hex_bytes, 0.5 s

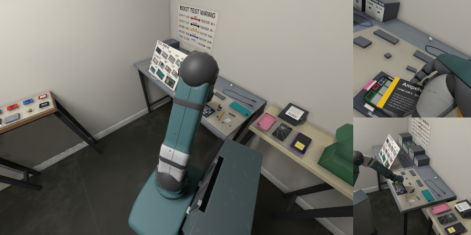R 185 615 661, -23 94 25, 74 0 67, 41, tips 15 9 124, 16 85 126, 7 45 63. Base. Head -59 50. Camera 1540, 0 77 64, 100 0 0

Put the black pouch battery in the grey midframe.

75888189280782D874BAE800800800800800800800800800801800803800800
